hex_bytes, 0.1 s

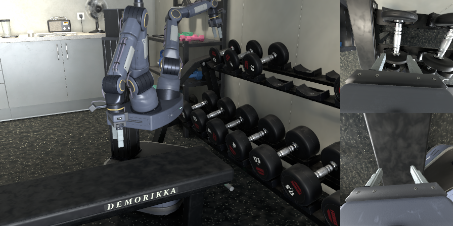R -214 480 1137, 0 100 0, -38 0 92, 79. L 333 172 2241, 25 96 10, 39 0 -92, 60. Camera 1096, -1 31 95, 100 2 0

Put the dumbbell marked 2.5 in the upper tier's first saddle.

8057FF8038008008004737C08057B080180F7FF745
